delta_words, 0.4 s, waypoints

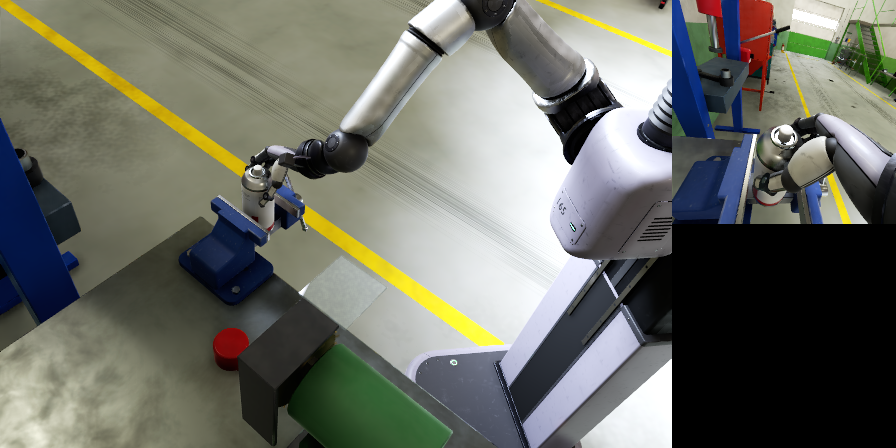R -76 699 703, -54 81 -24, -42 -1 91, 58, tips 14 2 104, 18 72 105, 3 73 105, -11 70 102. Camera 1652, 7 74 67, 100 -9 0

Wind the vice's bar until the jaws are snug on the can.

R right 34 up 51 away 16 open 23t499489500i500515500m500515500r500518500
